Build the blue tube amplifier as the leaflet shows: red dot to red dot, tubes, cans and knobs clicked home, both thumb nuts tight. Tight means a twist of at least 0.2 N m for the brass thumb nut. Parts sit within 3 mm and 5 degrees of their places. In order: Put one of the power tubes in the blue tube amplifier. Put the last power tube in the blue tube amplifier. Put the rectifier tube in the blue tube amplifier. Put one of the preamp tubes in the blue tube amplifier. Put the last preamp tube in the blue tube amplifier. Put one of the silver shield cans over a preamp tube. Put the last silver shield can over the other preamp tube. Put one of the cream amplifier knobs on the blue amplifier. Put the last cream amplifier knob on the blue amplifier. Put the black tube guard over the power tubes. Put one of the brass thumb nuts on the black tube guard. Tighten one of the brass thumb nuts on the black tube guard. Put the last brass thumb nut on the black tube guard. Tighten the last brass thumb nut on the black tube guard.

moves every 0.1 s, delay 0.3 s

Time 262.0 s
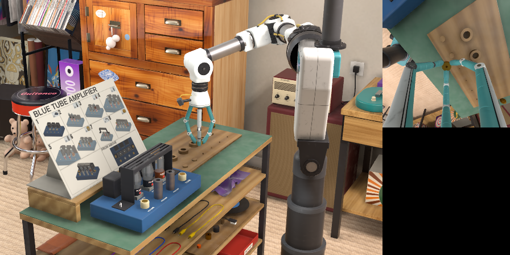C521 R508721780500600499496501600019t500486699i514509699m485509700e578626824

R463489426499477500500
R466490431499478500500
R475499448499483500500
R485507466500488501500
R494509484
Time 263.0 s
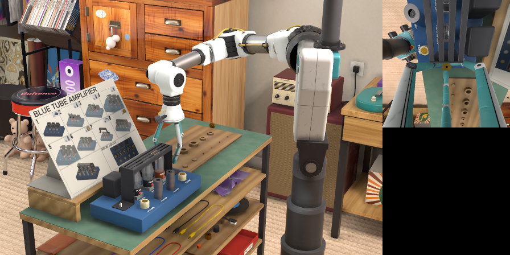C521 R487719739500600499451501587019t500486699i514509699m485509700e542633808

hold
R501499499
R501499500
R502499500
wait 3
R500501498
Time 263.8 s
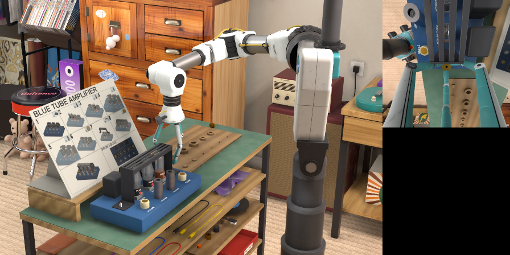C521 R487719739500600498451501587019t500486699i514509699m485509699e543634808

R499503498
R499507498
R500510499
R501512499
R501512499e500502499
hold
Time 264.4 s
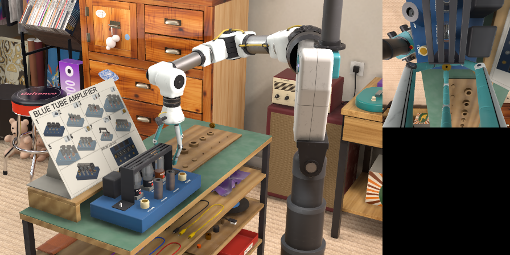C521 R487721739500600498451501587019t500486699i514509699m485509699e542635807

R501504499501500500500
Rt499511497i483492494m520489492
hold
hold
R500501499
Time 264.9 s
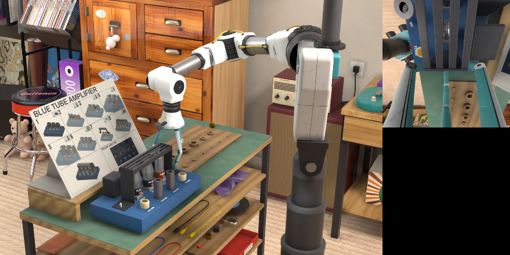C521 R487725739500600499451501587019t500486699i514509699m485509699e542635807

R500503499
hold
hold
hold
Rt500506498i492496497m510495496
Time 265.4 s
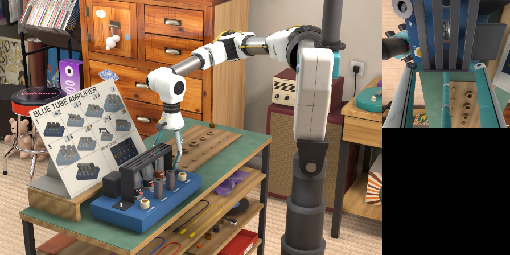C521 R487726739500600499451501587019t500485699i513509699m485508699e542635807

Rt500499500i500500501m501500500
Ri501501500m499500500
R501499499498499499500t500499500i502501500m499501500
R500500502488499497500t500498500i502501499m499501500
R500500506477497496500t500497500i503502500m498501500
R499500509469485497500t500495500i506502500m496502500
R498500511466471500500t500496500i505502501
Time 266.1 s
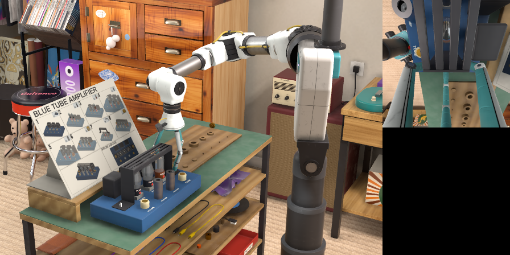C521 R487726739500600496450504587023t500483699i514510699m483510700e543636808

R497499508473471503500i503501501m499501500
R497499504483480503500t500499500i501500500
R498498500492491502500
hold
hold
